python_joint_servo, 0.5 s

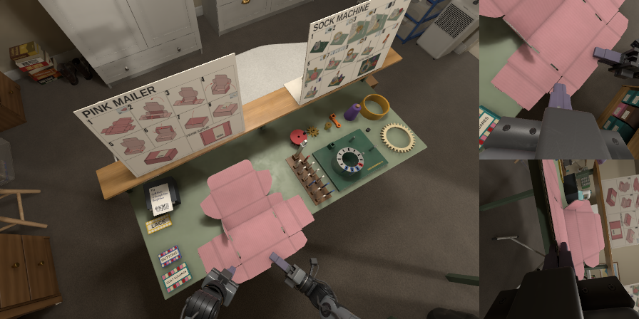R joints -16 29 -58 57 19 55 -68, 183 -131 7, 62 77 -14, 14 7 99, 7. L joints -42 17 -43 117 22 -45 -11, 141 28 106, 32 -31 -89, -52 -85 11, 0. Torso joints 715. Base. Head 0 68. Camera 217 0 943, 37 0 -93, 0 -100 0
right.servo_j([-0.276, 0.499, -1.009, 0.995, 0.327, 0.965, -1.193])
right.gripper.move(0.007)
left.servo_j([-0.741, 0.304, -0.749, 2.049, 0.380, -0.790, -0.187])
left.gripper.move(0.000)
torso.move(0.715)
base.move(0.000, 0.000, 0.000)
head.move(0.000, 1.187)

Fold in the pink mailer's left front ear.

right.servo_j([-0.299, 0.787, -1.018, 1.598, 0.085, 0.145, -1.028])
right.gripper.move(0.000)
left.servo_j([-0.753, 0.399, -0.755, 2.059, 0.297, -0.759, -0.216])
head.move(0.002, 1.187)
